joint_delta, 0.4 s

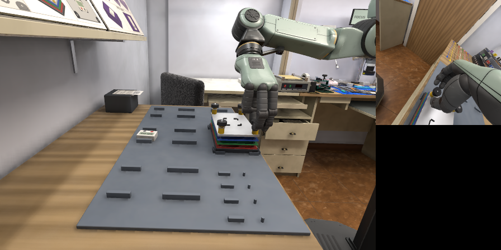R joints -7 8 92 38 -100 -86, 473 172 99, 0 0 -100, -17 99 0, 35, tips 19 29 148, 31 83 150, 8 84 150, -13 48 80. Torso joints 788. Base. Camera 569 716 281, 14 -92 -36, -99 -16 3

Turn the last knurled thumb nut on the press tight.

R470479526499514527501t500501500i500500500m500500500r500500500 B500500500
